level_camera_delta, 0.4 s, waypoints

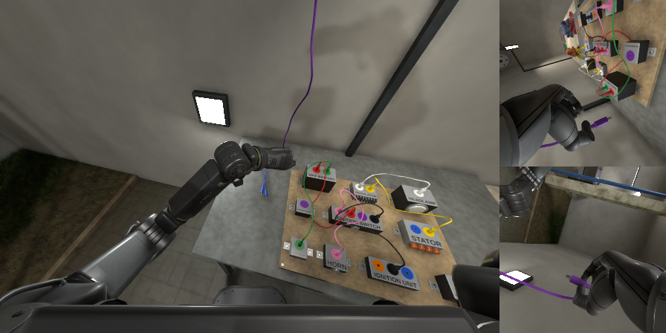R 96 0 350, -27 47 84, -96 -4 -28, 1, tips 15 30 90, 15 49 92, 5 38 52, -9 36 47, -18 36 42. L 102 386 363, 31 49 81, -94 1 35, 8, tips 15 -25 90, 15 -54 91, 5 -37 63, -8 -34 56, -18 -33 50. Base. Head 0 50. Camera 621, 0 77 64, 100 0 0

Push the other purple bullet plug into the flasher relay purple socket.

R500500500500500500499t501507497i501494497m500500500r500500500l500500500 L503520514500500500501t500500500i500500500m499500500r500500500l500500500 B500500500 E499500
